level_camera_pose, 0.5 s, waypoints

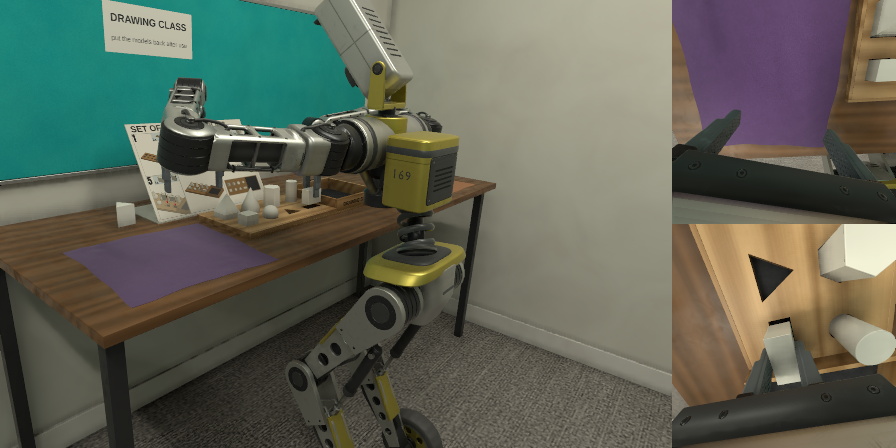R -60 371 1477, 1 100 -1, -78 1 62, 29. L -318 265 1070, 0 100 0, 82 0 57, 110. Base. Camera 437, 2 31 95, 100 -5 0
R485593619501600499422501562029 L420566517500600500582500557110 B500500500

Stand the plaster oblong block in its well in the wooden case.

R485593619500600500422500562019 L420566518
